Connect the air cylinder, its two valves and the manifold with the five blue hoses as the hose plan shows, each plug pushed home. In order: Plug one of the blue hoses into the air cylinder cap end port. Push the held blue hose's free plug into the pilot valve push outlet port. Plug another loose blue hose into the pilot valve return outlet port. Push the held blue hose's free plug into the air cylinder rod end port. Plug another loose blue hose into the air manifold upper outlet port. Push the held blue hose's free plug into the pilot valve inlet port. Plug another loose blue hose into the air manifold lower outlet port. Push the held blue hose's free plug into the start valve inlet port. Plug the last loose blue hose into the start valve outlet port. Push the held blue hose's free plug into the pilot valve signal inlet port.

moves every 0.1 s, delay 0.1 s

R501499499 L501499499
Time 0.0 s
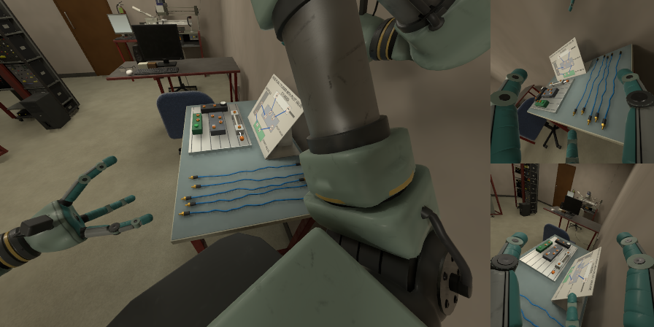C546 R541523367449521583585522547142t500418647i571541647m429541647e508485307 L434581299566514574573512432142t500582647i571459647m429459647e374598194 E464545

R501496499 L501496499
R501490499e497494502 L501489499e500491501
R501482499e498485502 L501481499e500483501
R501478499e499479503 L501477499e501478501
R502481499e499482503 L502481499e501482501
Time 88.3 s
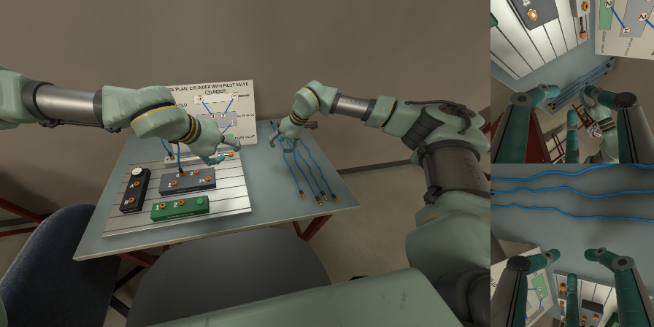C549 R538618375484596522466515407044t500470647i526515646m474515647e602556317 L487586335540578549458468585044t500530647i526485647m474485647e396527290 E490548

R525522513493510490500
R515513508496506493500
hold
hold
hold
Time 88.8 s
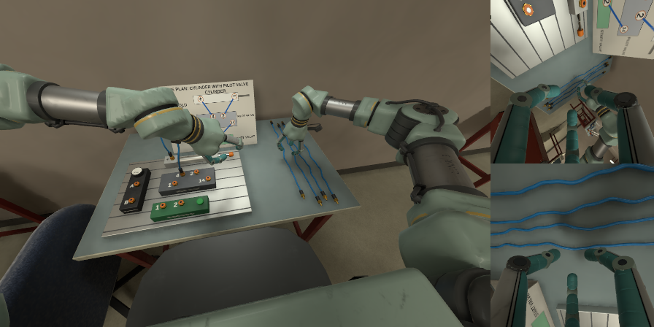C549 R549628380499599514456512411044t500470647i526515646m474515647e596557320 L487586336541577550457468584044t500530647i526485647m474485647e396527290 E490548

hold
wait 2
R498498499 L499500499
R497498499 L498500499
hold
L498499499
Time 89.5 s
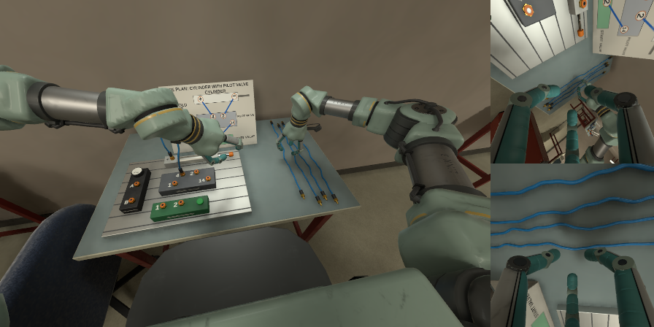C549 R548628381500599514456512411044t500470647i526515646m474515647e595557320 L487586336541577550457468584044t500530647i526485647m474485647e396528291 E490548

hold
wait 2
Rt500496501i504502501m496502501
Rt500481504i516509504m484509504
Rt500464504i532518504m468518504
Rt500456499i538522499m462522499
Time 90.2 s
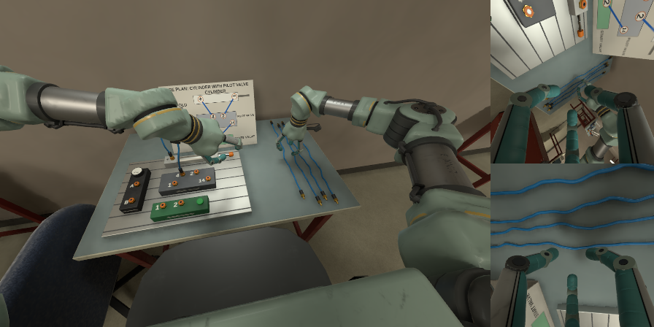C549 R548627381500599514456512411057t500463649i531518648m469518648e595557320 L487586336541577550457468584044t500530647i526485647m474485647e396528290 E490548

Rt500470496i529517495m471517495
Rt500482495i516509495
hold
Rm498501499
Rt500501500i501501500
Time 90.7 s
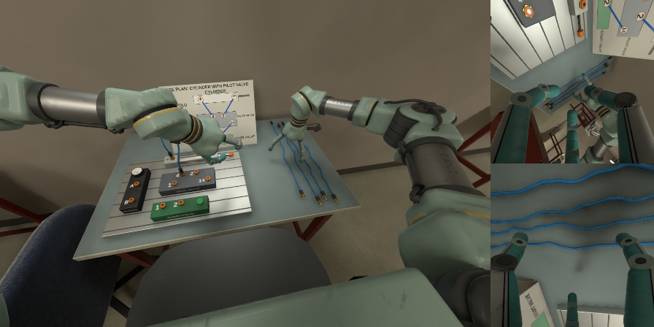C549 R548627381500599514455512411142t500418647i570540647m430541647e595557320 L487586336541577550457468584044t500530647i526485647m474485647e396528290 E490548

Rt500506500i496498500m503498500
R499500499t500514500i489494500m511494500
R499502500499500500500t500512500i489494500m511494500
R499504501497500500500t500510500i490494500m510494500
R500505501496499500500t500506500i490494500m510494500
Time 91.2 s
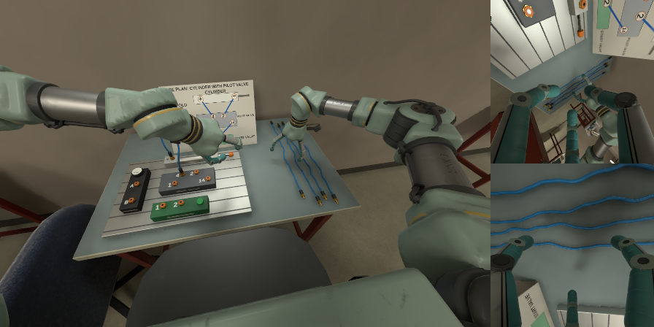C549 R548628381500599514455512411125t500429647i561535647m439535647e595557321 L487586336541577550457468584044t500530647i526485647m474485647e396528290 E490548

R500506501496499500500t500505500i490494500m510494500
R500507501496499500500t500505500i490494500m510494500
R500507501496499500500t500506500i490494500m510494500
R500507501496499500500t500508500i490494500m510494500
R499507501496499500500t500509500i490494497m510494497
